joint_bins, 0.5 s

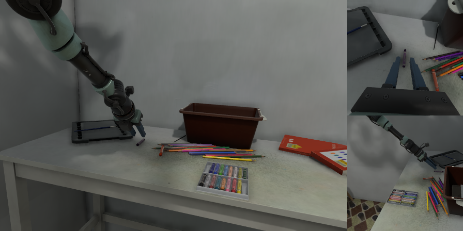R joints -113 39 107 54 9 -11 115, 301 465 908, 48 56 -68, 75 -66 0, 26. Torso joints 890. Camera 27 -298 1154, 47 86 -21, 88 -47 4

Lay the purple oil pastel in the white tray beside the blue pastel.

174 114 74 70 149 157 127 83 128
